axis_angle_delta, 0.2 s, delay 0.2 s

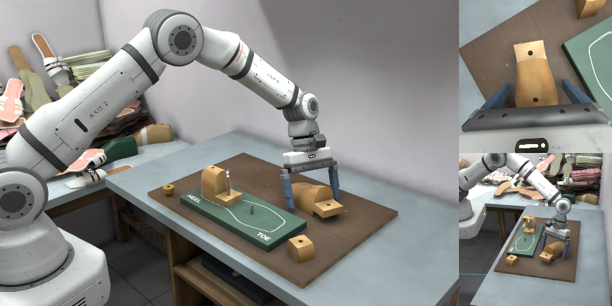R 608 -323 30, -20 -29 -94, -82 57 0, 110. Camera -254 -734 568, 73 56 -40, 60 -80 -4

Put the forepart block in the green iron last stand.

position: 0.0 0.0 0.0; gripper: 6.5
